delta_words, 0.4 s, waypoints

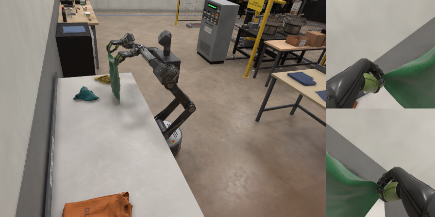R -410 758 1880, -50 84 -22, -77 -54 -34, 2, tips 17 43 122, 21 60 126, 4 60 126, -12 53 122, -28 55 109. L -309 758 1658, -50 84 -22, 76 54 35, 0, tips 19 -44 122, 22 -61 126, 4 -57 124, -12 -54 122, -28 -55 109. Base. Camera 2001, 5 58 81, 100 -8 0

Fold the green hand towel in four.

R right 6 up 64 away 6 tipnear 2 cw 2 tipleft 5 close 2t501514493i499486495m501493497r500500500l500501500 L left 3 up 63 away 3 tipnear 2 cw 2 tipleft 5t498490496i499512495m500503498r500499500l500499500 B500500500
